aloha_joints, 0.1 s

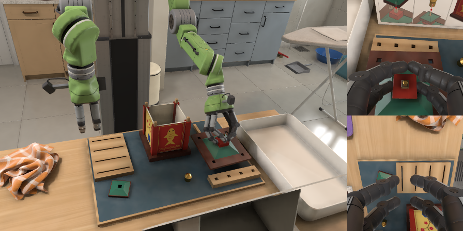R joints 3 12 53 38 133 130 -50, 590 -222 213, 0 0 -100, -100 -1 0, 15, tips 18 -15 146, 18 15 146, -18 15 146, -18 -15 146. L joints -1 -12 43 57 12 -57 110, 629 197 102, 64 3 -77, 4 -100 0, 0, tips 18 10 141, 18 -4 139, -18 -23 146, -18 23 146. Torso joints 847. Base. Camera 1200 -234 679, -75 31 -59, 33 94 8
[-0.020, -0.208, 0.745, 1.002, 0.210, -0.986, 1.913, 0.00, 0.018, 0.010, 0.141, 0.018, -0.004, 0.139, -0.018, -0.023, 0.146, -0.018, 0.023, 0.146, 0.049, 0.208, 0.933, 0.660, 2.329, 2.262, -0.878, 0.12, 0.018, -0.015, 0.146, 0.018, 0.015, 0.146, -0.018, 0.015, 0.146, -0.018, -0.015, 0.146, 0.847, 0.000, 0.000, 0.000]

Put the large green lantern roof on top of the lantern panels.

[-0.018, -0.258, 0.821, 1.096, 0.257, -1.117, 1.944, 0.02, 0.018, 0.012, 0.142, 0.018, -0.007, 0.140, -0.018, -0.004, 0.139, -0.018, 0.004, 0.139, 0.049, 0.207, 0.940, 0.658, 2.325, 2.269, -0.882, 0.12, 0.018, -0.014, 0.146, 0.018, 0.015, 0.146, -0.018, 0.015, 0.146, -0.018, -0.015, 0.146, 0.845, 0.000, 0.000, 0.000]
